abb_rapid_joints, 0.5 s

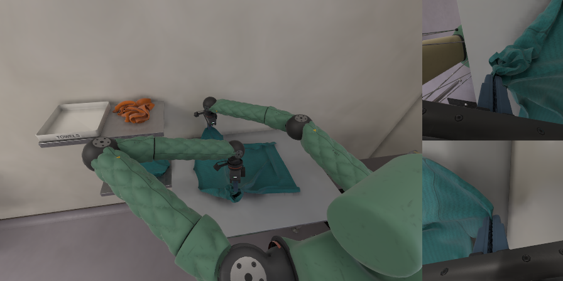R joints 91 -7 -101 47 -91 75 -51, 989 234 157, 21 0 -98, 94 27 20, 3. L joints 104 50 -113 134 106 -75 -26, 489 156 172, -29 -6 -95, 93 -24 -27, 3. Torso joints 695. Base. Camera -29 343 966, 73 -9 -67, -11 -99 2
T_ROB_R: MoveAbsJ [91.4,-6.8,-101.5,46.5,-91.3,74.9,-50.7], vmax, fine, tool0;
T_ROB_R: g_MoveTo 3.4;
T_ROB_L: MoveAbsJ [104.5,50.4,-112.7,133.9,106.2,-75.1,-26.0], vmax, fine, tool0;
T_ROB_L: g_MoveTo 2.6;
Set_torso [694.9];
Set_base [0.0,0.0,0.0];

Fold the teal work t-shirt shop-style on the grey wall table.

T_ROB_R: MoveAbsJ [91.1,-6.9,-101.6,46.4,-91.4,74.6,-50.8], vmax, fine, tool0;
T_ROB_R: g_MoveTo 0.0;
T_ROB_L: MoveAbsJ [99.2,47.7,-116.5,136.0,105.2,-73.6,-18.2], vmax, fine, tool0;
T_ROB_L: g_MoveTo 1.2;
Set_torso [699.7];
